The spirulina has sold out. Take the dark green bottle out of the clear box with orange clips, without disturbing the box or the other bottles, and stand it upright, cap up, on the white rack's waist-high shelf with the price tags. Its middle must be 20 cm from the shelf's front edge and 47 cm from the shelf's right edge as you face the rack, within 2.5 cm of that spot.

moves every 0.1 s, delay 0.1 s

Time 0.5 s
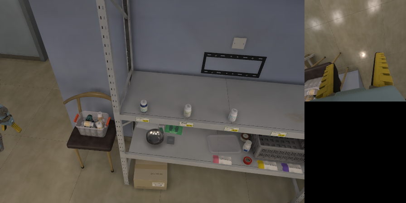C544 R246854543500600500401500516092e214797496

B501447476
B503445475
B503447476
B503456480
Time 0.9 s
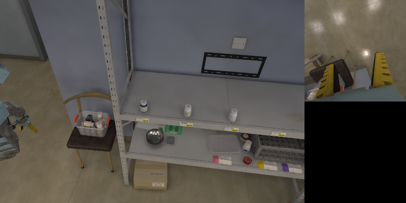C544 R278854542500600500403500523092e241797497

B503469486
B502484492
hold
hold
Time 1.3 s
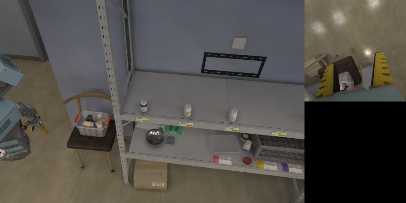C544 R295854540500600500404500527092e259797497

hold
hold
hold
hold
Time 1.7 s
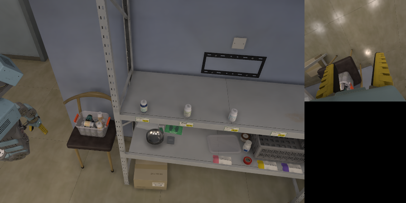C544 R294854540500600500404500527092e258797497

R508500509501506497500
R518501520503513493500
R528502532505521490500
R534504540506528489500
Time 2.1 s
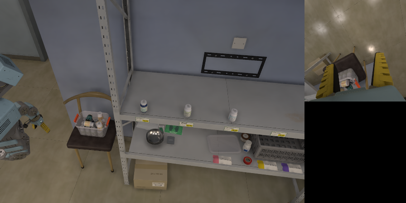C544 R299855546508600502409506540092e260799500

R536504545508531490500
R535504548511533491500
R532505549512533493500
R530504549513533495494
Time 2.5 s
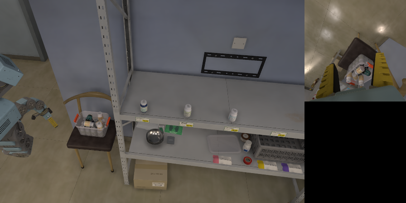C544 R314857566525597504439512579092e269807514

R530502549514533498500
R529501546513533500493
R529498543513534501500
R529493542513534502496
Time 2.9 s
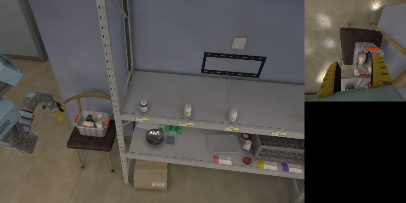C544 R327858586532594505486499599081e284810530

R530493538512534503500
R533493534511534504495
R534496528510534505500
R535499524509534505495
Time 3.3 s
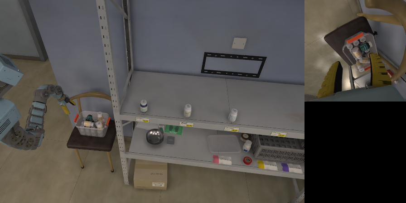C544 R341856602532595503538485591073e303806545

R533501519508534505500
R532501515508534506497
R529500513508534508500
R525499511507534510500
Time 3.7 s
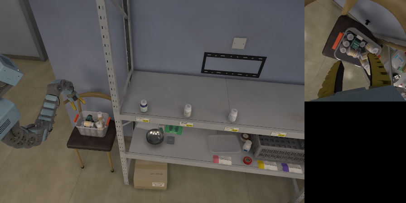C544 R356857610525597497579481558066e325800555

R522493512506533510500
R517492511506530511500
R511490510505524509500
R506494506503516507500
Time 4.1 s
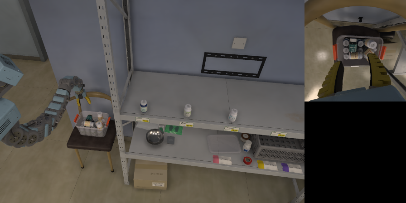C544 R365855614509600497599491513066e344792560

R502495504502508504500
R501497501
hold
hold
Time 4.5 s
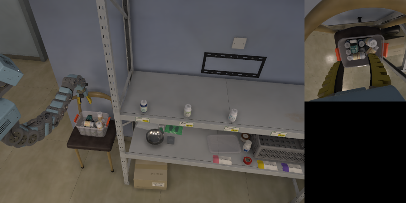C544 R366853615504600498600496502066e350788561

hold
hold
R500502500
R500508501e500507499
R500515500e500516499
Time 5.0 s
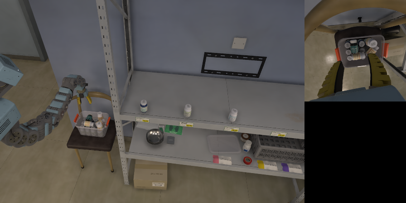C544 R366854615504600498600496502066e350788561

R500522499500500500500e500523499
R500527499e500525499
R500527500e500524499
R500524500e500523500
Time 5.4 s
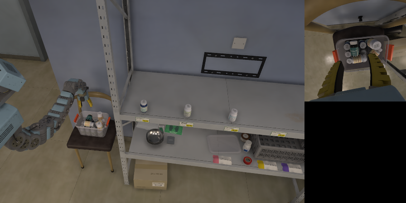C544 R366865615504600498600496502066e350797561

R500522500e500522500
R500521500e500522499
R500520500e500522499
R500515500e499519500
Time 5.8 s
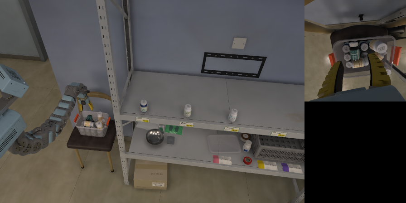C544 R366875615504600499600496502066e350807561

R500507500e500509500
hold
hold
hold
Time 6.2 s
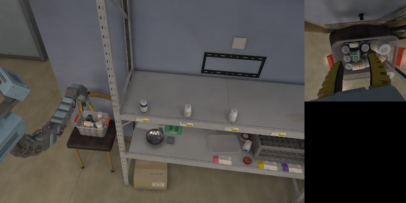C544 R366877616504600499600496502066e350812561

R500501499
hold
R501508502501503500500
R501518504503507500500
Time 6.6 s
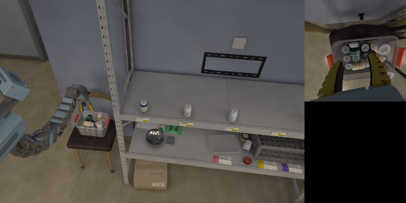C544 R366878616504600499600496502066e350812561

R500524503503508500500
R499526503502506500500
R500526504502505499500e495515500
R501525504503504499500e493520499
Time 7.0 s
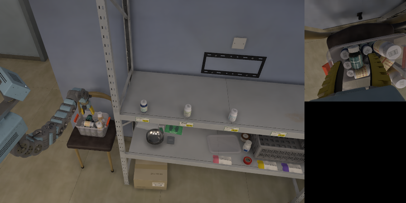C544 R366888617504600501600496491066e350816561

R499526500502502500500e495518499
R500523499501501500500e497511500
R501519502
R500511502
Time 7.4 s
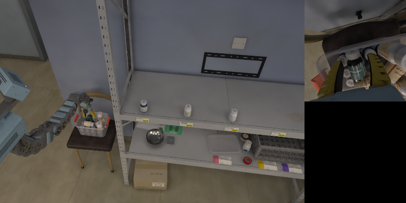C544 R366899617504600502599496488066e349821562

R499505500
hold
R500501500500500500460
R500500501500500500460
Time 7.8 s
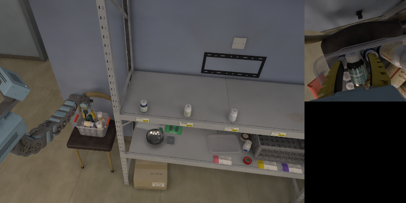C544 R366901617504600503599496488066e349821562

R500499501500500500460
R500501499500500500460
R500501499500500500490
R500501499500500500490
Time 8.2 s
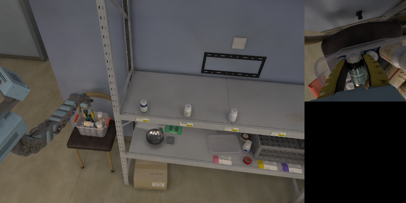C544 R366901618504600503599496488042e349820563

R500501499500500500490
R500501499500500500490
hold
hold
hold
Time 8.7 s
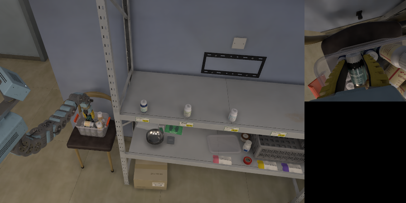C544 R366901618505600503599496488042e349821563

R498494500500499503500
R497486500500499507500
R497478501501498510500
R497473502502497512500
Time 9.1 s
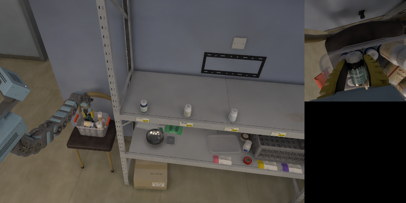C544 R365897618498600503599502489042e351820562

R498468502504496517500
R500464502507495520500
R507463499512495521500
R510465495515495520500
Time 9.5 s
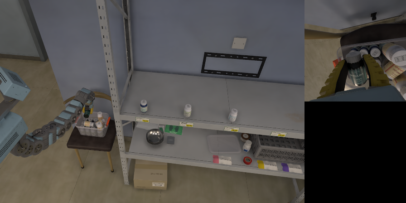C544 R365882619474596512596527497042e362816558

R516471489517495516500
R522474486518495512500
R525478479519496509500
R529480473521498506500
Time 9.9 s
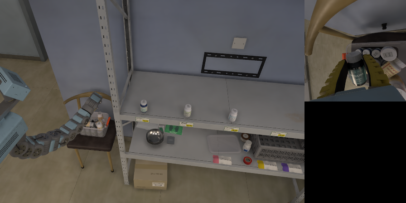C544 R372870613454583532589544513042e377823543

R530483467522500504500
R530483461522501502500
R530481458521501501500
R528481456520502499500
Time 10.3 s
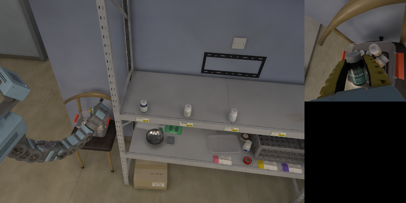C544 R385862597453567557588539526042e384838520

R527480455520503497500e506525446
R525479453519503496500e511521442
R524479452517503496500e515517438
R523479452516503495500e515513434
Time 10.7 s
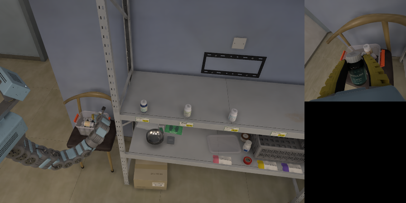C544 R396853576460551576592526530042e387848496

R522479452516504495500e510509434
R521477451515505494500e502508442
R521477451514505494500e496509451
R519478451513505494500
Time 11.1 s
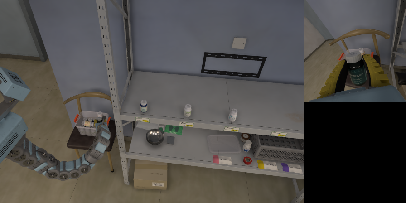C544 R405843555471536588596510527042e391853468

R519477450512506494500
R519476450511507494500
R518476452510506495500
R516478455509506495500
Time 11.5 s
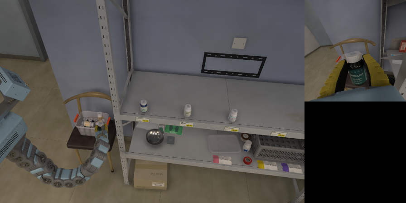C544 R413834533483523596598497518042e387856450

R513481461507505496500
R509487471505504497500
R506491482503502498500
R502495492502501499500
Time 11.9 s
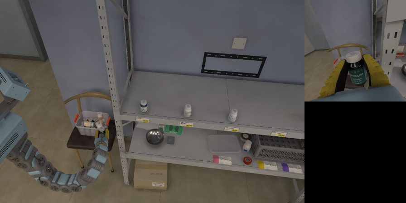C544 R418827518491515598599491511042e385856439

hold
hold
hold
R501500500
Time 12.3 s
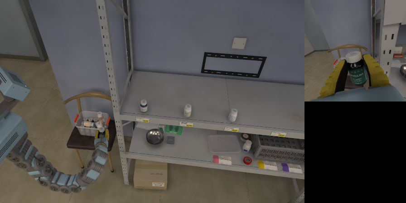C544 R418826517491514599599490510042e385856438

B500497500
B501491499
B502485498
B503480497
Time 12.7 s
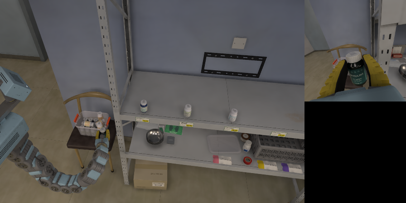C544 R420826516492514599599490510042e387856437

B503476497
B503471497
B505466496
B506461495
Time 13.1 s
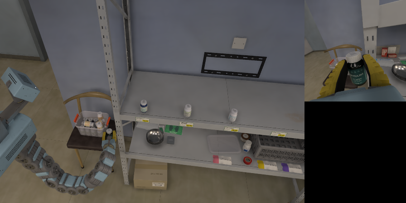C544 R433826513493514599599490509042e397856435

B506456495
B507453494
B507449494
B508445494
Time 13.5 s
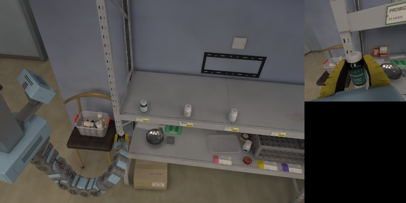C544 R455826508494514599599490507042e416856431

B510442493
B510440492
B510437492
B511434492
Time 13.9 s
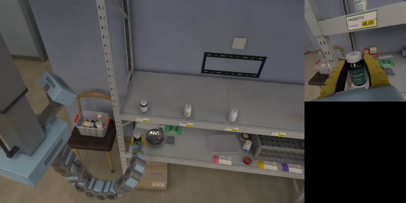C544 R483826502496514599599490505042e442856426

B512432492
B513431492
B514430492
B515429491
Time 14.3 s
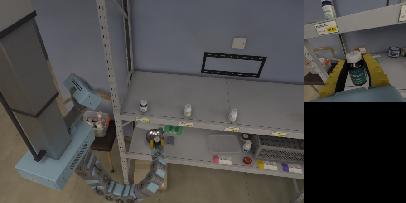C544 R515826494499514599599490502042e472856419

B515429491
B515429491
B515429491
B516429492
